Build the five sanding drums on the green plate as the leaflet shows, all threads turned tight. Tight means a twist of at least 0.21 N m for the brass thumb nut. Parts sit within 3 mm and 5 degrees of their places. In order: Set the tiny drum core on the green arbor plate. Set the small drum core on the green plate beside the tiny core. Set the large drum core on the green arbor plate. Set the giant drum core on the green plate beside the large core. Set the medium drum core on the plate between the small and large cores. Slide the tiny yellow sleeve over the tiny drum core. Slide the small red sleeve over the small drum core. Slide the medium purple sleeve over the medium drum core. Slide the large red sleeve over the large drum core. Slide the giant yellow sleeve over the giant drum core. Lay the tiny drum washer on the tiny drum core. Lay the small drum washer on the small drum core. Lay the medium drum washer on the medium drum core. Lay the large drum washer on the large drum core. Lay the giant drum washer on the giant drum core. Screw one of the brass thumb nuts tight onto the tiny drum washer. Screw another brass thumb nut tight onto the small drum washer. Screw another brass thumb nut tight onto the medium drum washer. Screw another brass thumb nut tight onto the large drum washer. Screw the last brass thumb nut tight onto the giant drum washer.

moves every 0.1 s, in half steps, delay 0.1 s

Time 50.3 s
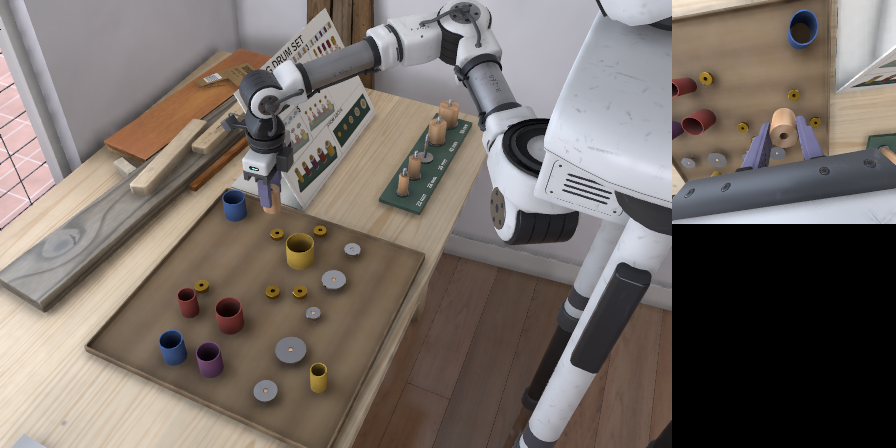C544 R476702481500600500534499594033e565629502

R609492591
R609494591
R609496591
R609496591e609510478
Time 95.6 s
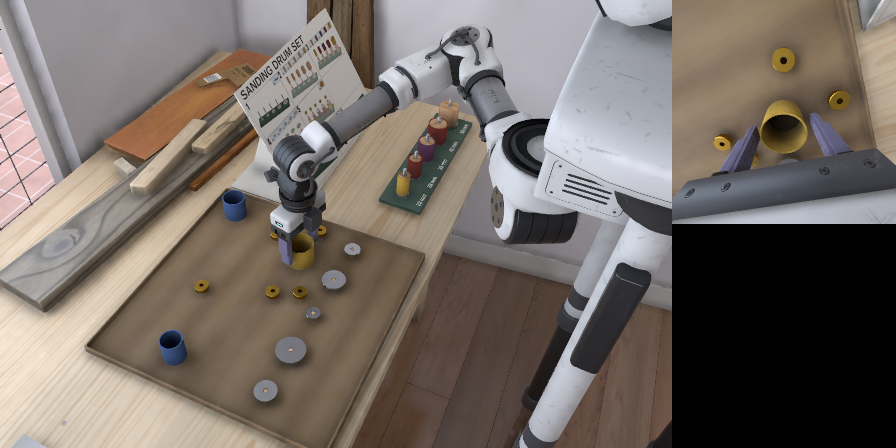C544 R484730467501600500561499579056e561642504

hold
R499496502
R501476506
R508456516
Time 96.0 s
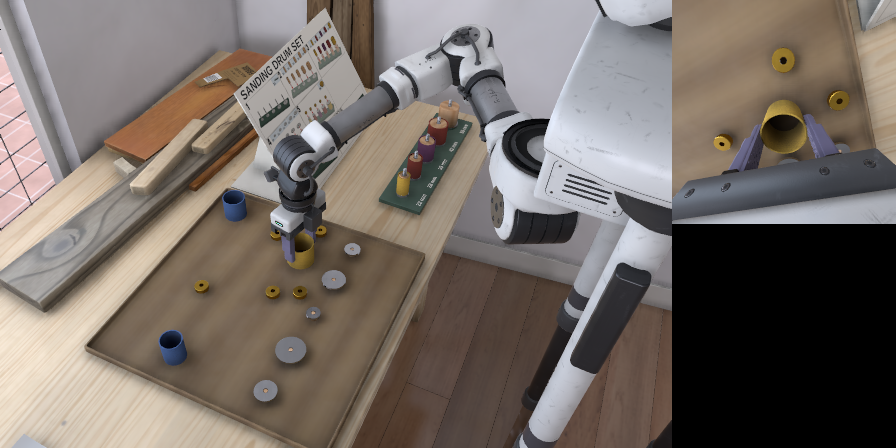C544 R484729467501600500561500579054e561641504

R523444549
R537442582500502500500
R548450607
R555458612500504500500
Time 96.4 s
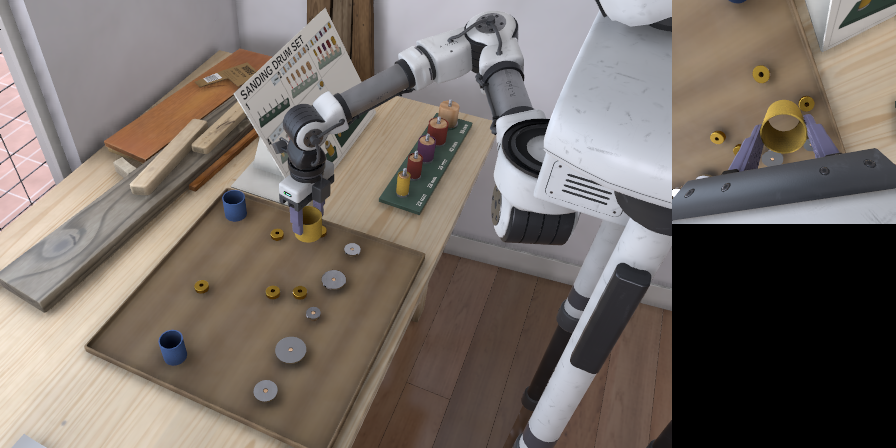C544 R491717482500600500562500579054e574634504

R559466615
R562470615501504498500e578494488
R566474613501504498500
R567476612500504500500
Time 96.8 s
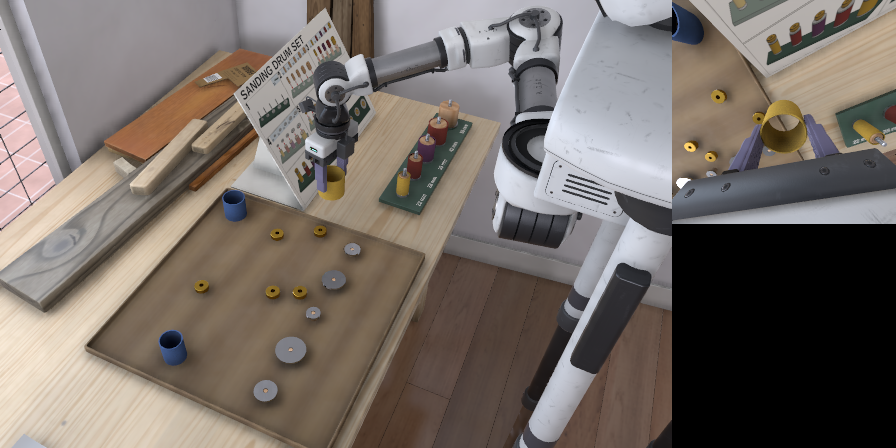C544 R503711505501600500564499577054e591632501

R572478610500504500500
R574480609500506500500
R577482609
R580484606501504498500
